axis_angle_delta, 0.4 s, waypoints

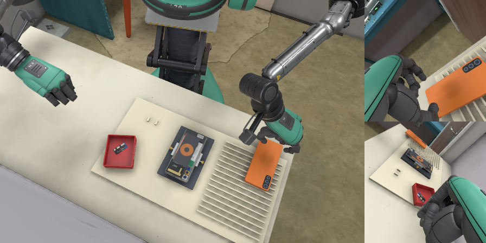R 536 -207 129, 5 19 -98, 27 94 20, 0, tips 21 44 80, 18 47 124, 6 44 74, -10 40 67, -23 39 60. L 548 344 75, -5 2 -100, -26 -97 -1, 29, tips 18 -19 118, 16 -80 122, 5 -46 94, -10 -38 78, -20 -37 65. Base. Camera 836 132 720, -43 -6 -90, -18 98 2

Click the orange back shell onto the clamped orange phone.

right position: 0.0 0.0 0.0; rotation: 0.44 -0.15 0.89 0.3; thumb: 0.0 0.0 0.0; index: 0.0 0.1 0.1; middle: 0.0 0.0 0.0; ring: 0.0 0.0 0.0; little: 0.0 0.0 0.0
left position: 0.1 -0.1 0.0; gripper: 9.6; thumb: -0.3 3.1 0.5; index: 0.5 -2.5 0.3; middle: -0.1 -5.9 3.0; ring: -0.2 -6.3 4.6; little: -0.9 -6.3 3.9
base: 0.0 -0.1 0.0
